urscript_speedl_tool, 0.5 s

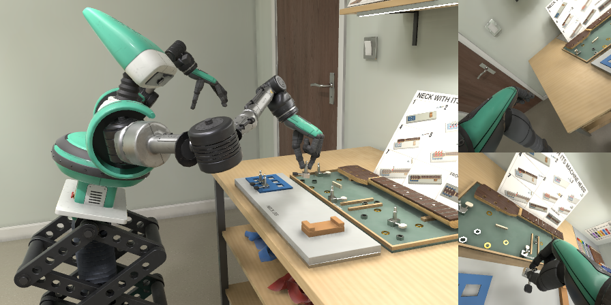R 194 321 1100, -8 99 -13, 99 6 -14, 0, tips 15 36 124, 17 54 126, 6 45 63, -10 42 56, -22 42 51. L -83 209 1537, 0 100 0, -97 0 -26, 96, tips 15 12 123, 21 -106 124, 4 -106 125, -13 -107 122, -28 -104 102. Base. Camera 432, -1 25 97, 100 5 0

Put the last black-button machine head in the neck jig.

speedl(in_tool([0.187, -0.200, -0.010, -0.01, -0.17, -0.43]), a=5) # right
rq_move(255) # right
set_thumb([0.003, 0.001, 0.001]) # right
set_index([0.000, 0.000, 0.000]) # right
set_middle([0.000, 0.000, 0.000]) # right
set_ring([0.000, 0.000, 0.000]) # right
set_little([0.000, 0.000, 0.000]) # right
speedl(in_tool([0.000, 0.000, 0.000, 0.00, 0.00, 0.00]), a=5) # left
rq_move(0) # left
set_thumb([0.000, 0.000, 0.000]) # left
set_index([0.000, 0.000, 0.000]) # left
set_middle([0.000, 0.000, 0.000]) # left
set_ring([0.000, 0.000, 0.000]) # left
set_little([0.000, 0.000, 0.000]) # left
set_base([0.000, 0.000, 0.000])
